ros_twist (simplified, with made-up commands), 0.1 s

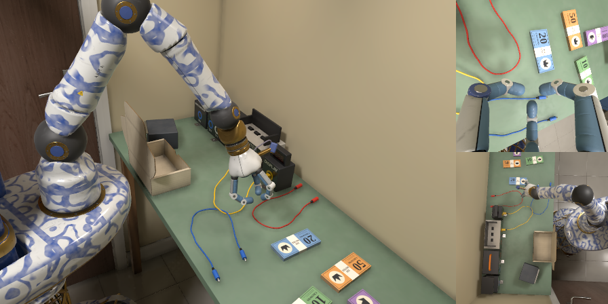R 379 -361 127, 12 -43 -90, -89 -45 10, 26, tips 0 -21 133, 18 11 133, -18 11 133. Base. Camera -314 -730 745, 70 49 -52, 60 -80 6

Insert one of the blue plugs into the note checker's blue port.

twist: {linear: {x: -0.097, y: -0.002, z: -0.074}, angular: {x: -0.24, y: 0.26, z: -0.62}}
gripper: {position: 0.026}
thumb: {thumb_x: 0.000, thumb_y: 0.000, thumb_z: 0.000}
index: {index_x: 0.000, index_y: 0.000, index_z: 0.000}
middle: {middle_x: 0.000, middle_y: 0.000, middle_z: 0.000}
cmd_vel: {linear: {x: 0.000, y: 0.000}, angular: {z: 0.00}}
